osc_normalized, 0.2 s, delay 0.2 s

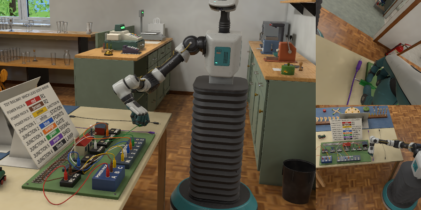R 454 -388 799, 1 0 -100, 24 97 0, 1, tips 18 34 107, 20 56 109, 6 44 63, -10 41 57, -22 41 52. Base. Camera 2232 41 1416, -95 -18 -26, -19 98 2

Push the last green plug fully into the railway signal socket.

[0.112, 0.039, 0.008, 0.002, 0.004, -0.198, 1.00, 0.000, 0.000, 0.000, 0.000, 0.000, 0.000, 0.000, 0.000, 0.000, 0.000, 0.000, 0.000, 0.000, 0.000, 0.000, 0.000, 0.000, 0.000]
